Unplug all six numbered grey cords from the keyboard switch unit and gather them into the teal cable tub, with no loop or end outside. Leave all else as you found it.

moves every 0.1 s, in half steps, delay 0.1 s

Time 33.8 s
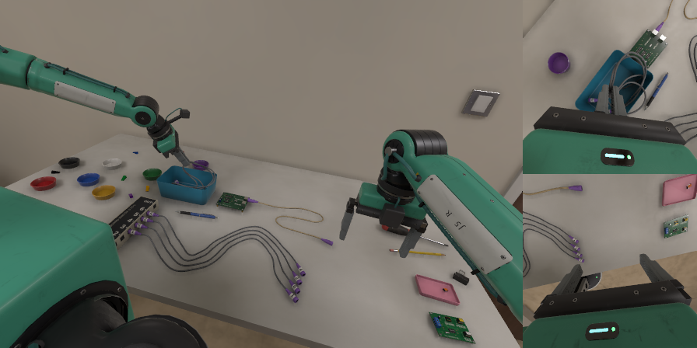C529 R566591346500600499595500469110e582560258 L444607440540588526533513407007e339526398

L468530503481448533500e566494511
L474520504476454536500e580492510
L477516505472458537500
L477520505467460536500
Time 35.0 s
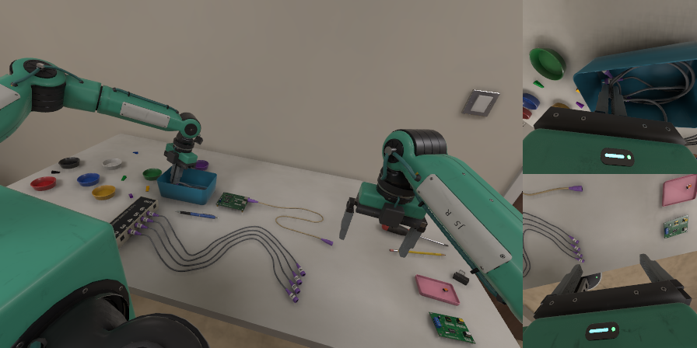C529 R566591346500600499595500469110e582560257 L433626442475596488582514444007e369540407

hold
hold
hold
hold
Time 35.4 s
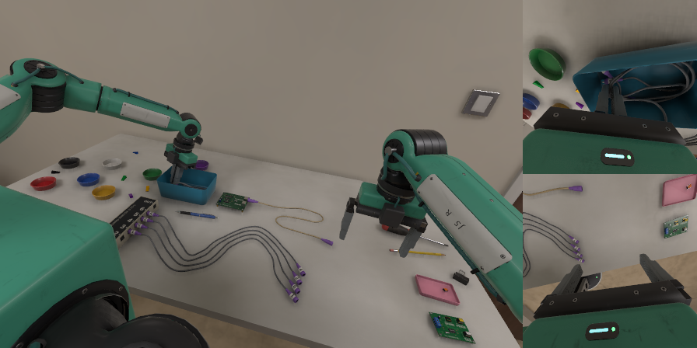C529 R566591346500600499595500469110e582560258 L433626442475596487582514444007e369541407

hold
hold
hold
hold
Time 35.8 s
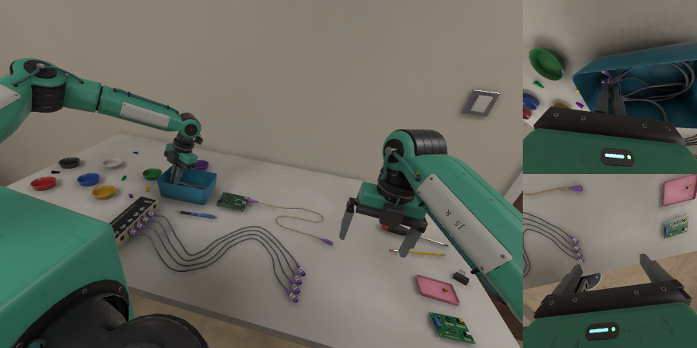C529 R566591346500600499595500469110e582560258 L433626442475596487582514444007e369541407

hold
hold
hold
hold
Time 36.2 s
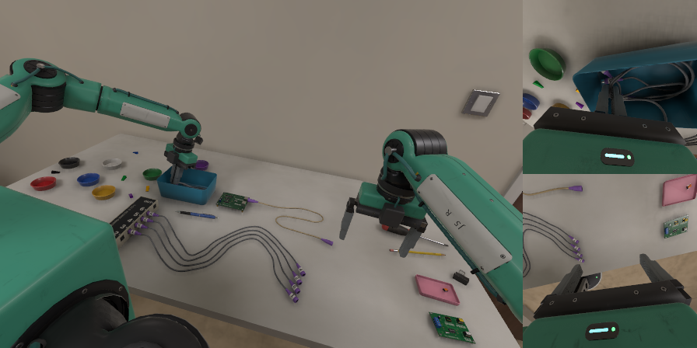C529 R566591346500600499595500469110e582560258 L433626442475596487582514444007e369541407

hold
hold
hold
hold
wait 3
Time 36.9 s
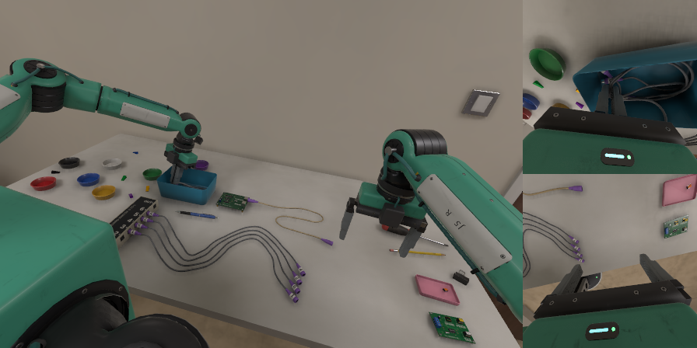C529 R566591346500600499595500469110e582560258 L433626442475596487582514444007e369541407

hold
hold
hold
hold
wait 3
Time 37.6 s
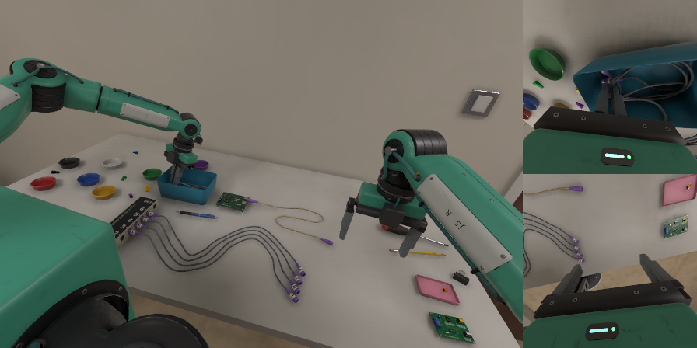C529 R566591346500600499595500469110e582560258 L433626442475596487582514444007e369541407

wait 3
L498496499500500500522
L498490500
L502470501
L511446504500502498500
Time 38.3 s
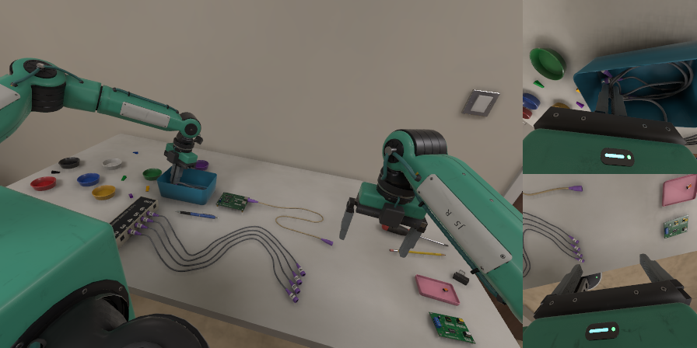C529 R566591346500600499595500469110e582560258 L433626442475596487582514444007e369540407

L520416508499510496500e516468490
L523398503501520496500e513456485
L513416466500536492500e484454485
L499450426497548488500e454462488
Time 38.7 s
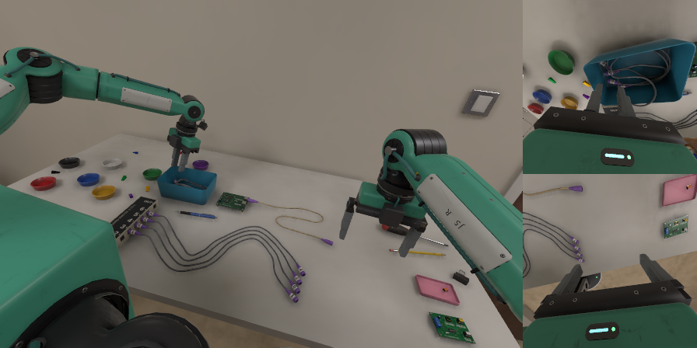C529 R566591346500600499595500469110e582560257 L437610444477597489577512438029e371533404

L485488401497554488500e437476492
L477518392499556486500e435490495
L476530389497556486500e437500496
L476530387497554486500e446508498
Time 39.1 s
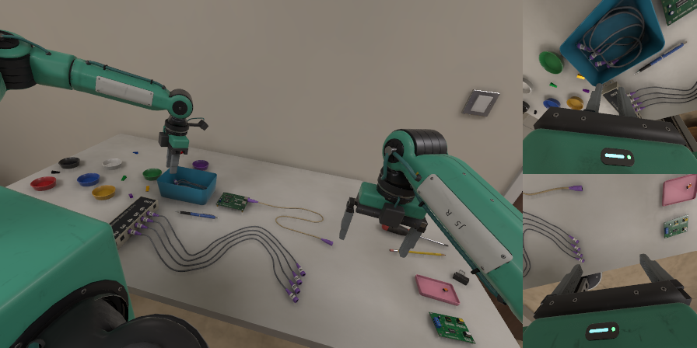C529 R566591346500600499595500469110e582560258 L435606425483598497549505413029e358527402

L475532385497554488500e451510499
L475532385497554486500e457514500
L475532385497554486500e465518500
L476530389497552488500e472520502
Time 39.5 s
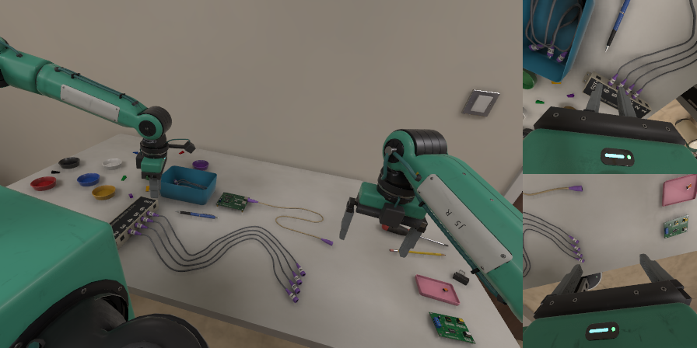C529 R566591346500600499595500469110e582560258 L431612400492600500510501401029e347528401

L480524406496544491500e482516502
L487518433496532493500e490510502
L492510465499516494500
hold
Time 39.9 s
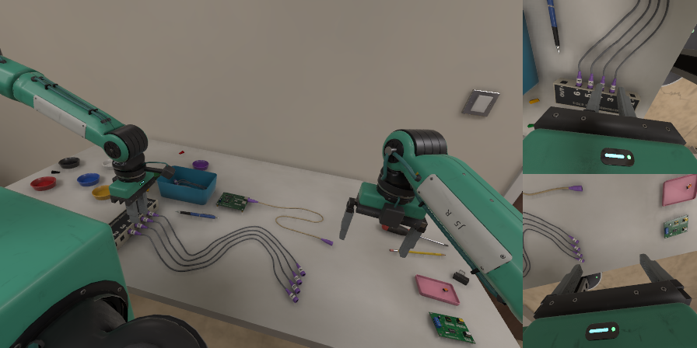C529 R566591346500600499595500469110e582560258 L427617381499600500478500402029e342530401

hold
hold
L482520502498500500490
L466540506
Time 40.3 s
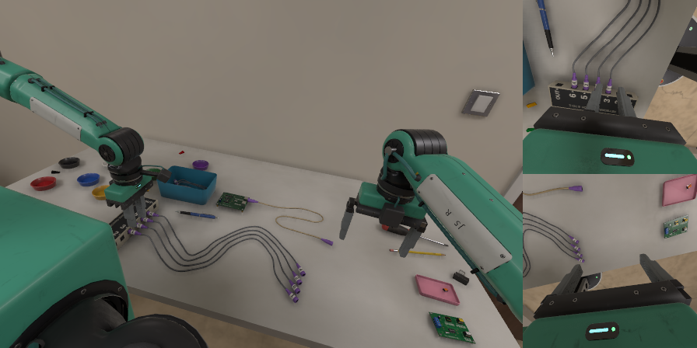C529 R566591346500600499595500469110e582560258 L427618379501600500476500403029e342531401

L470542505500500500500
L484538502
L494536499
L498534499
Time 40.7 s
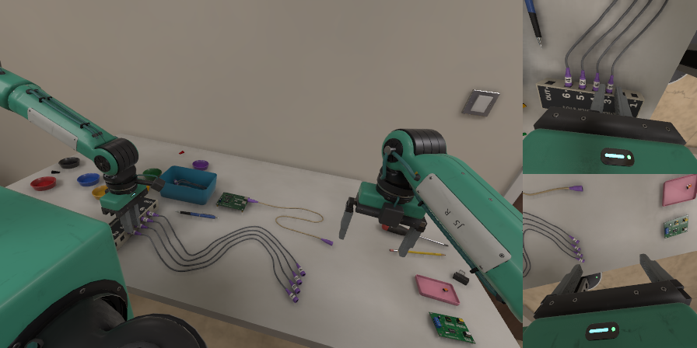C529 R566591346500600499595500469110e582560258 L422626380500600499476500403019e338536402

L498528499e512510506
L498520499
hold
L498502499
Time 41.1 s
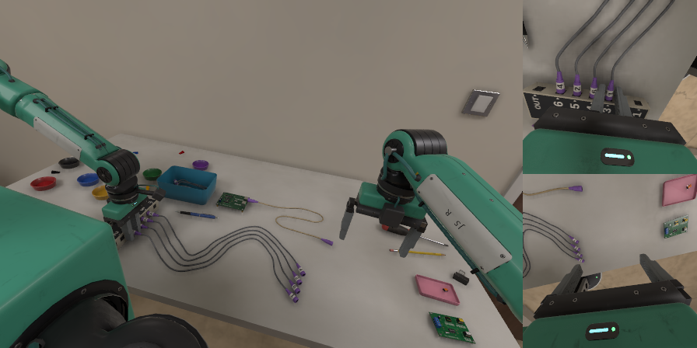C529 R566591346500600499595500469110e582560258 L422633380500600499476499403019e340539403

hold
hold
L500498500500500500481
hold
L498498499
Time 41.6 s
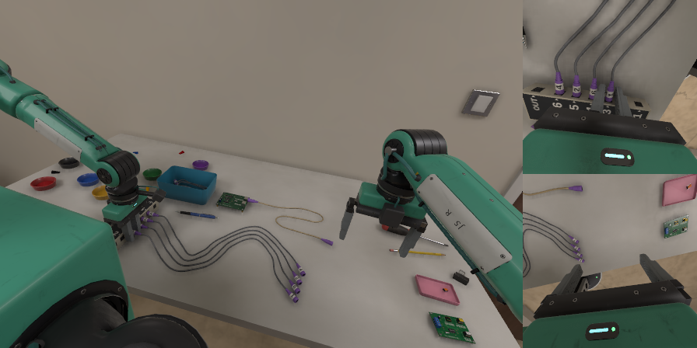C529 R566591346500600499595500469110e582560258 L422633380500600499476500403013e340539403

hold
L500498498
L503498497
L509498496
L521498493
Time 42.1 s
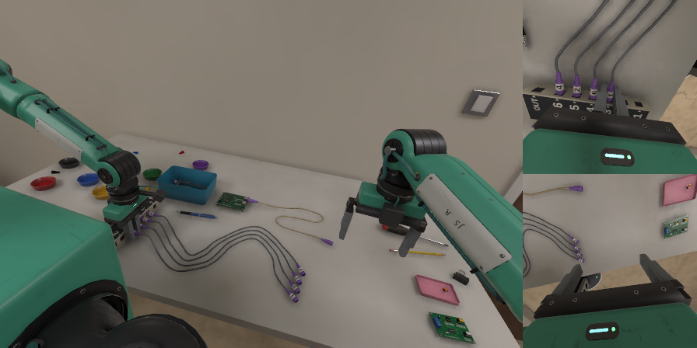C529 R566591346500600499595500469110e582560258 L422633380500600500476499403012e341539403

L530498489
L533500484
L523502484
L512502491
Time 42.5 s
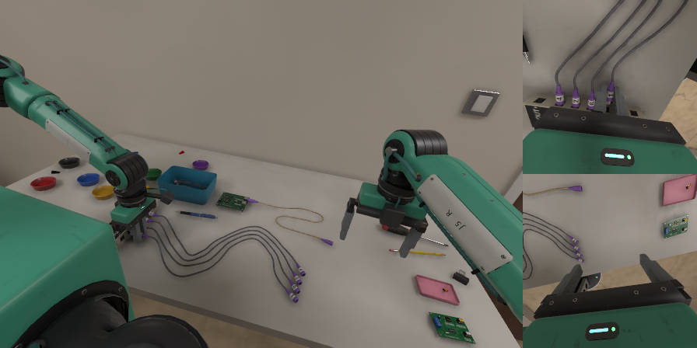C529 R566591346500600499595500469110e582560258 L428633378500600500476499403012e346539405

hold
hold
L498498499
L498498499500500500510
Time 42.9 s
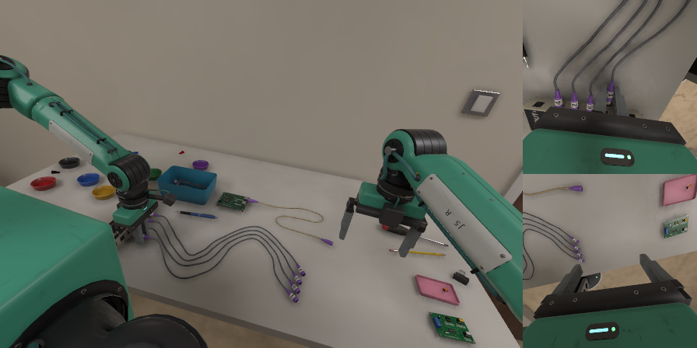C529 R566591346500600499595500469110e582560258 L429634378500600499476500403012e349540405

L498490499500500500507
L498480500
L495464503
L489452513
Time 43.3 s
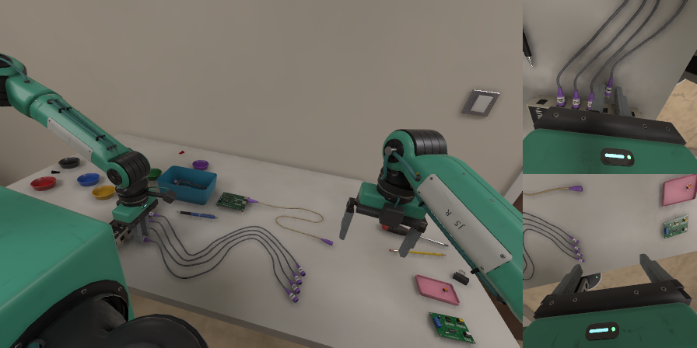C529 R566591346500600499595500469110e582560258 L429631378500600499476499403019e348539405

L478462536e458482487
L467484553e450492487
L473510541e468510495
L486530520
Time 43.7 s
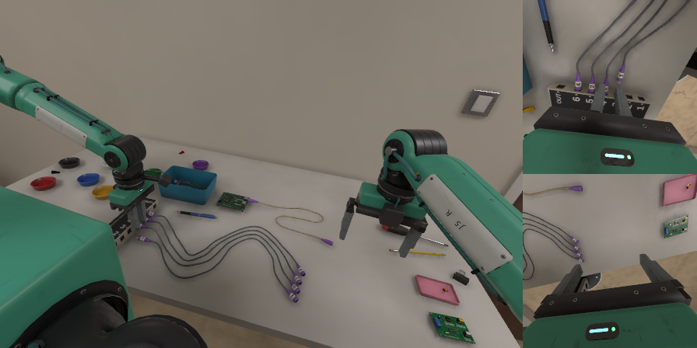C529 R566591346500600499595500469110e582560258 L424625386500600499476499403019e340535402

L497540505
L500538498
L497522497
hold
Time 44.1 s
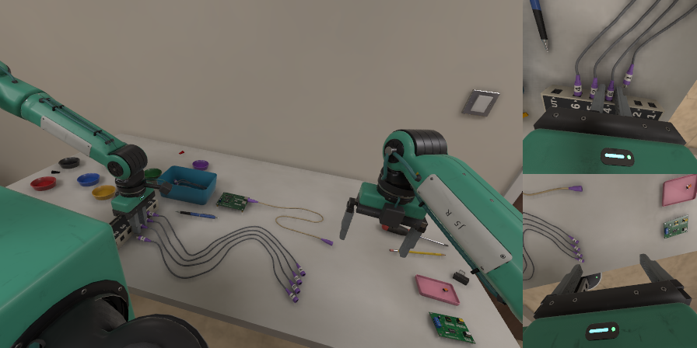C529 R566591346500600499595500469110e582560258 L424633387500600499476499403019e339540403

hold
hold
hold
L498500500500500500481
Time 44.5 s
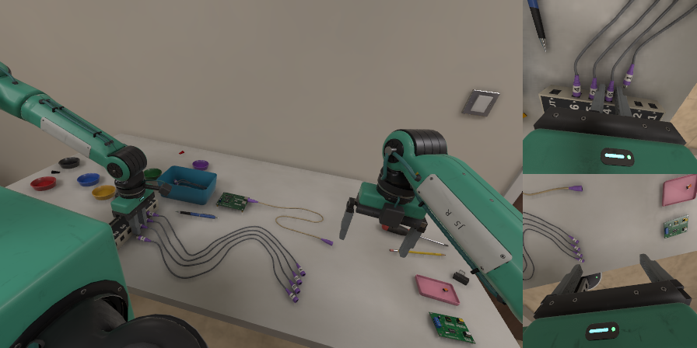C529 R566591346500600499595500469110e582560258 L423633387500600499476499403019e339541404

hold
hold
hold
L500498498
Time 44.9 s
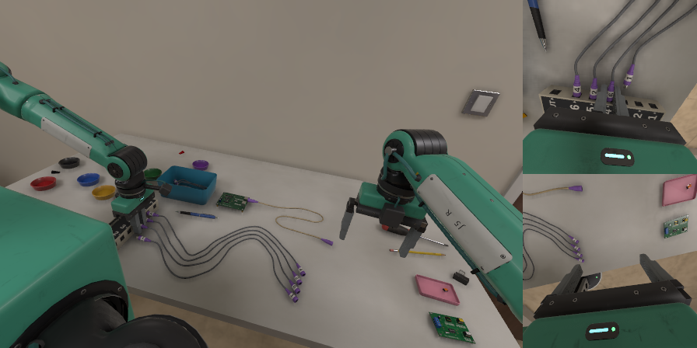C529 R566591346500600499595500469110e582560258 L423633387500600499476499403012e340541404

L501498498
L507498496
L519498494
L530498489
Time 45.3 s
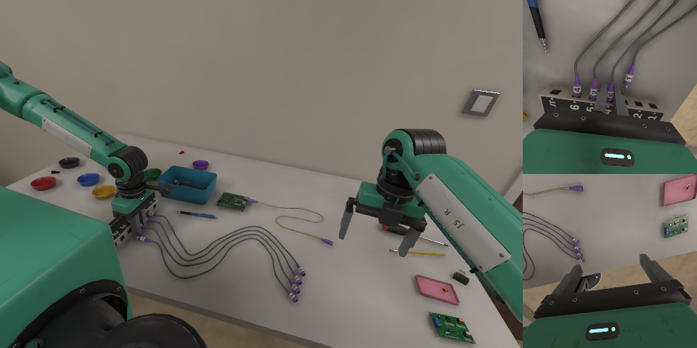C529 R566591346500600499595500469110e582560258 L424633387499600499476499403012e340541404

L534500486
L527502485
L514500489
L503500495
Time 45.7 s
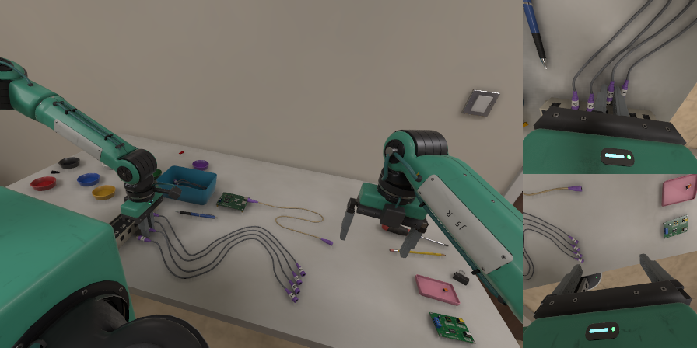C529 R566591346500600499595500469110e582560258 L430634384500600499476499403012e347541405

Le504494499
hold
hold
L498486499502500500510
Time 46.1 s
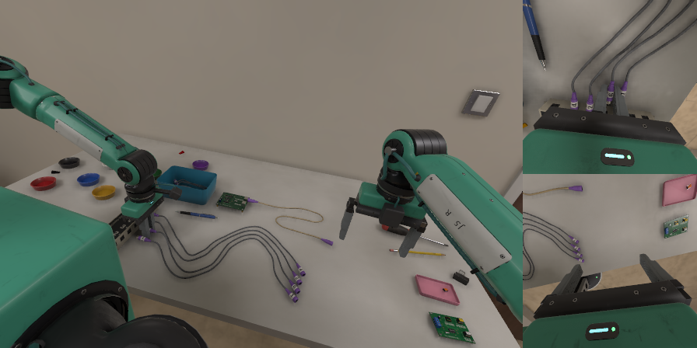C529 R566591346500600499595500469110e582560258 L430634384500600499476499403012e348540405

L498470499502498500507
L500440498500488500500
L505416497498474500500
L531420493500458498500e520452487
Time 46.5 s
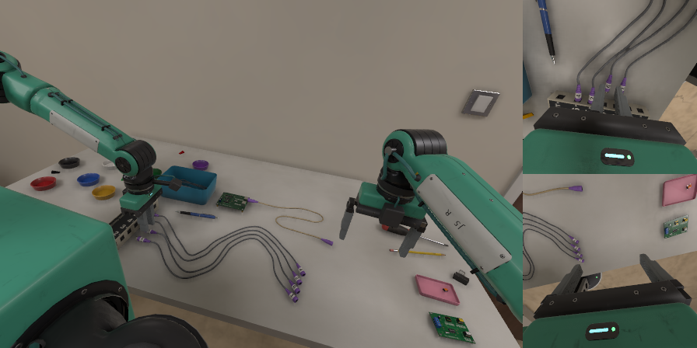C529 R566591346500600499595500469110e582560258 L431625384500600500482500402019e347537404

L559442488500446498500e558458493
L583470485498440500500e588472498
L594492482498438500500e605488500
L596502482500438500500e608492495
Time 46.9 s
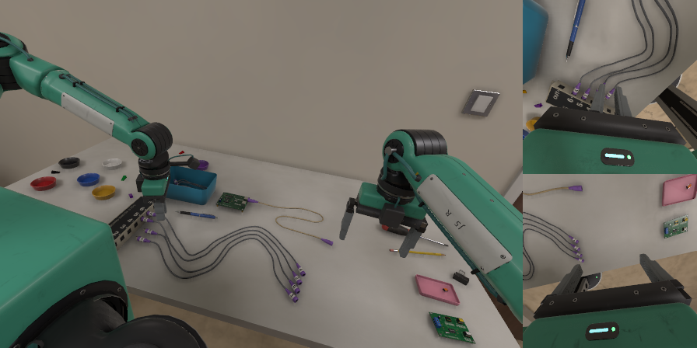C529 R566591346500600499595500469110e582560258 L445615382500600499523499403019e357528402

L592504483500438498500e602490489
L592504481500440498500e599496485
L596504482500440498500e601504483
L596504482500438498500e599504477
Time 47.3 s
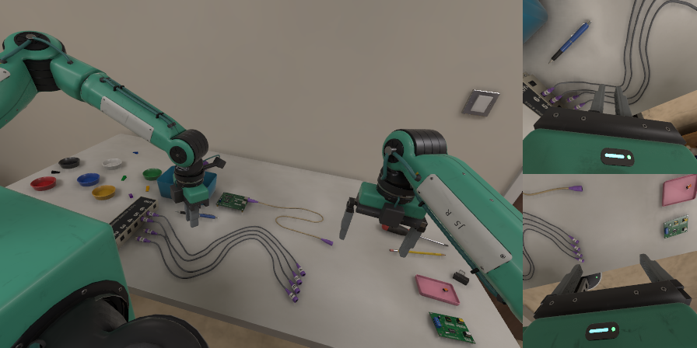C529 R566591346500600499595500469110e582560258 L466616379499600499563500423019e379526400

L592504483500440498500e592504472
L574504485501452498500
L551502488501466498500
L525498494500482498500
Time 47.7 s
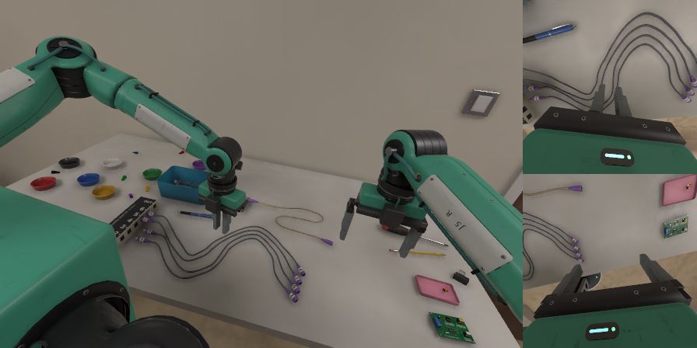C529 R566591346500600499595500469110e582560258 L484617376499600500588500453019e399526395

hold
hold
hold
L498518499500500500507
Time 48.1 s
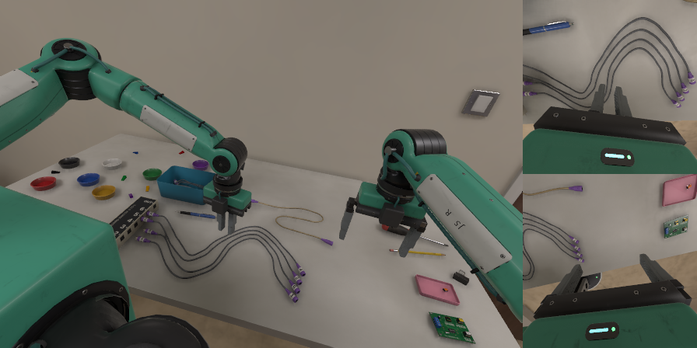C529 R566591346500600499595500469110e582560258 L486617375500600499591500458019e402527394

L500536500
L500548500
L498552499e517524502
L497550497
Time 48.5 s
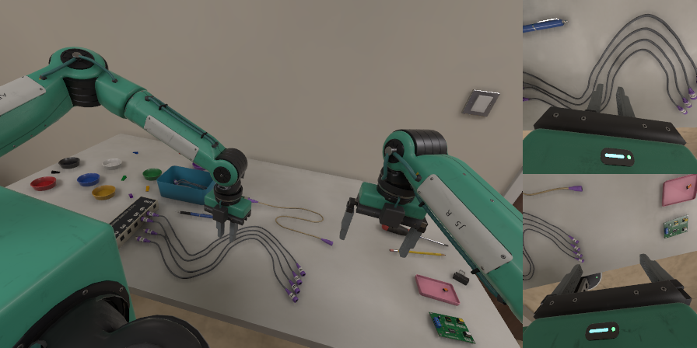C529 R566591346500600499595500469110e582560258 L487625375500600499591500458026e404531395

L498538499
L498528500
L498518500
L498512499
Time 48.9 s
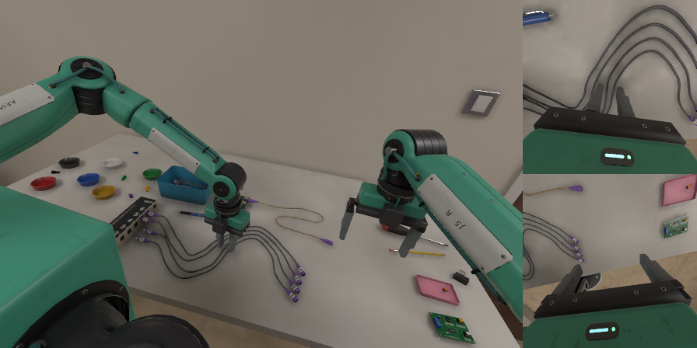C529 R566591346500600499595500469110e582560258 L487633375500600499591500458026e406535396

L498508499
hold
hold
hold
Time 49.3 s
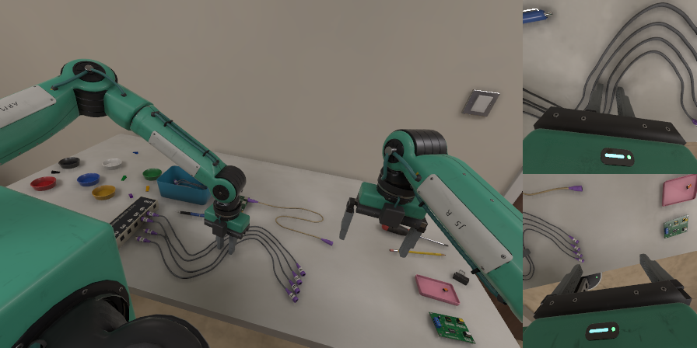C529 R566591346500600499595500469110e582560258 L487635375500600499591500458026e407536396

hold
L498500499
L498504499
L498508499
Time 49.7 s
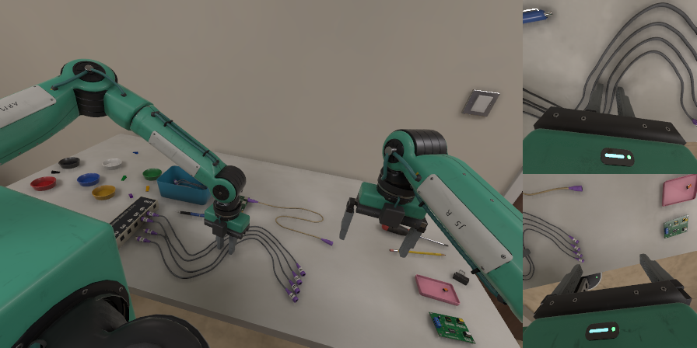C529 R566591346500600499595500469110e582560258 L487635375500600499591500458026e407536396

L498498499
hold
hold
hold
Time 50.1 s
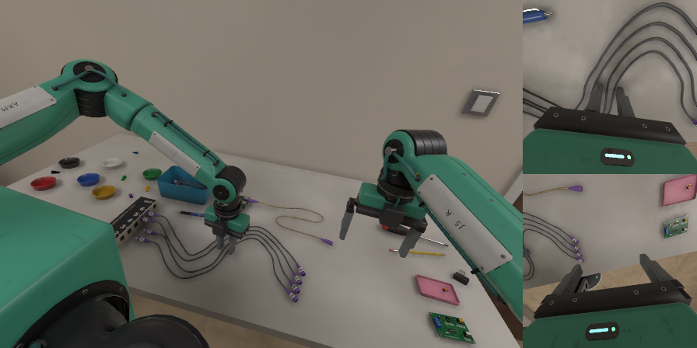C529 R566591346500600499595500469110e582560258 L487635375500600499591500458026e407536396

hold
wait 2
L498498500502500500481
hold
L498500500502498500500
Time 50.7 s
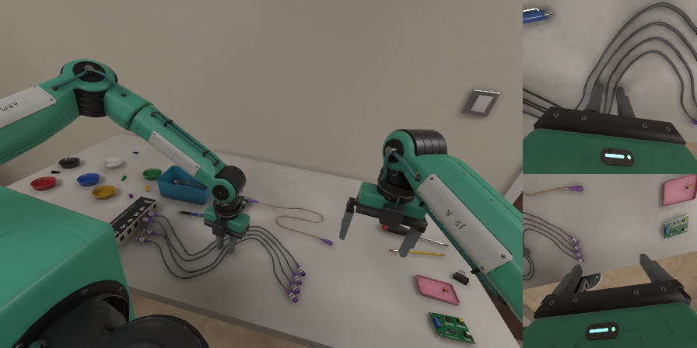C529 R566591346500600499595500469110e582560258 L487635375500600500591500458022e407536396

hold
hold
hold
hold
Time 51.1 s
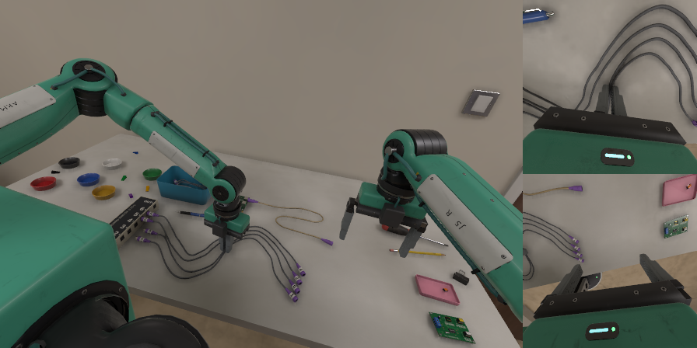C529 R566591346500600499595500469110e582560258 L487635376500600501591500459007e407536396

hold
hold
hold
hold
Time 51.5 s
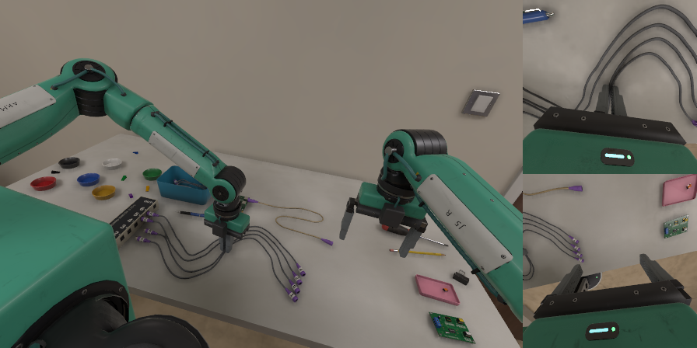C529 R566591346500600499595500469110e582560258 L487635376500600500591500459007e407536396

hold
L498472499
L498442499500502500500
L498412499500512498500e478458495
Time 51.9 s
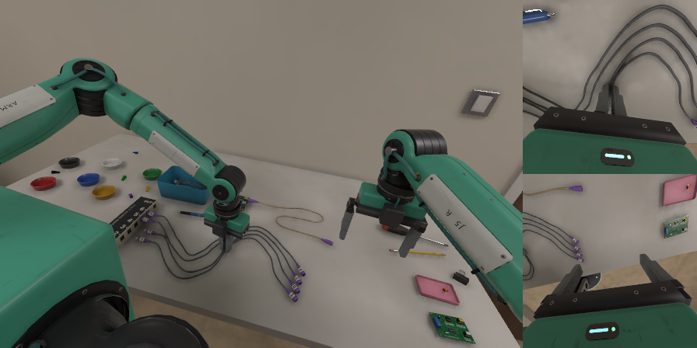C529 R566591346500600499595500469110e582560258 L487633376500600500591500459007e406535396

L496394499500522500500
L495384497500530500500
L497382497500536500500e475460491
L498384499500538500500e481460488
